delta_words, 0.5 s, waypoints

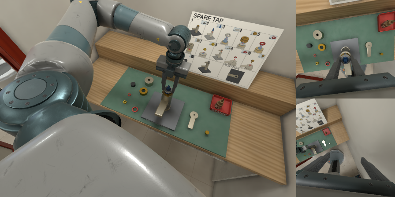R 416 -57 93, 12 99 -7, 54 -12 -83, 128. L 99 523 414, 0 100 -1, 91 0 -42, 40. Base. Head 44 56. Camera 719, 0 83 56, 100 0 0

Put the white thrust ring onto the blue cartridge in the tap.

R right 0 L down 8 tipaway 0 close 8 B500500500 E499500
